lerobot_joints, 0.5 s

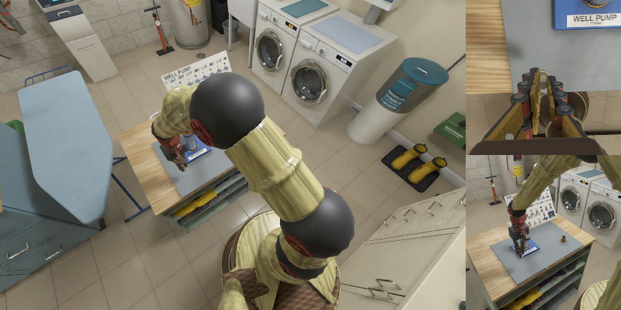R joints -37 14 35 92 0 39 13, 468 336 952, 1 1 -100, 41 -91 0, 9. Torso joints 258. Camera 42 183 1732, 49 -10 -87, -19 -98 0
{"j1.pos": -37.3, "j2.pos": 13.5, "j3.pos": 35.0, "j4.pos": 91.9, "j5.pos": 0.2, "j6.pos": 38.6, "j7.pos": 12.9, "grip.pos": 6, "t1.pos": 258.2}

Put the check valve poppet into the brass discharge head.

{"j1.pos": -30.9, "j2.pos": 16.3, "j3.pos": 27.4, "j4.pos": 83.0, "j5.pos": -0.2, "j6.pos": 52.4, "j7.pos": 6.7, "grip.pos": 0, "t1.pos": 258.2}
